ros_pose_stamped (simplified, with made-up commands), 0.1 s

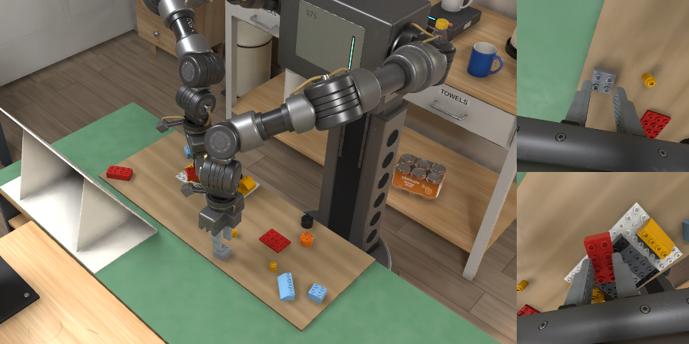R 527 -76 92, 1 0 -100, -50 -87 0, 25. L 637 131 61, 0 0 -100, -99 -16 0, 29. Base. Camera 1321 879 1172, -55 -51 -66, -70 71 3
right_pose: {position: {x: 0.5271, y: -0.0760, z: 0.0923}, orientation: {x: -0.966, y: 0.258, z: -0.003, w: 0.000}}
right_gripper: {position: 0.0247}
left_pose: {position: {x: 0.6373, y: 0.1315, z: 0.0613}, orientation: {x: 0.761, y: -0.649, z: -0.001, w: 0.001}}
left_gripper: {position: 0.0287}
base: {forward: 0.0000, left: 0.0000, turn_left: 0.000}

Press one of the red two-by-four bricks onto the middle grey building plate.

right_pose: {position: {x: 0.4873, y: -0.0705, z: 0.0921}, orientation: {x: -0.994, y: 0.113, z: -0.003, w: 0.000}}
right_gripper: {position: 0.0000}
left_pose: {position: {x: 0.6374, y: 0.1315, z: 0.0612}, orientation: {x: 0.761, y: -0.649, z: -0.001, w: 0.001}}
